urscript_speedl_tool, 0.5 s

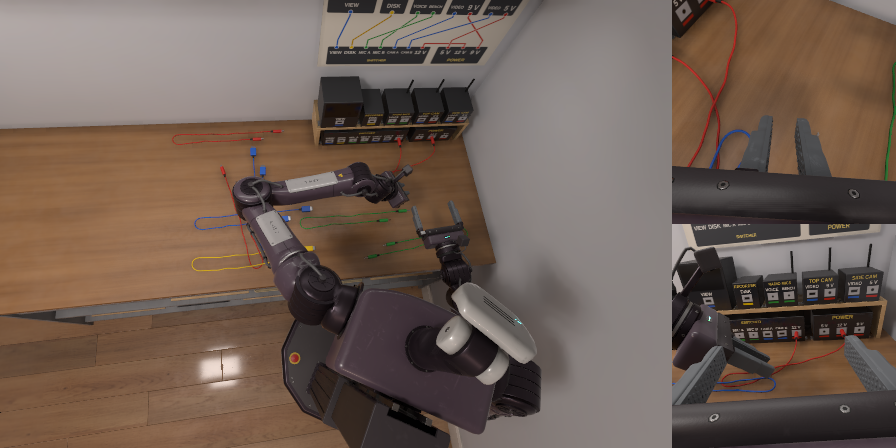R 419 960 395, -19 9 98, 98 0 19, 110. L 358 1045 490, 62 71 34, 48 0 -88, 21. Base. Camera 1149, 12 94 32, 99 -12 0

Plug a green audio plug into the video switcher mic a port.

speedl(in_tool([0.000, 0.000, 0.000, 0.00, 0.00, 0.00]), a=5) # right
rq_move(0) # right
speedl(in_tool([-0.053, 0.072, 0.034, -0.42, 0.01, 0.41]), a=5) # left
rq_move(207) # left
set_base([0.000, 0.000, 0.000])
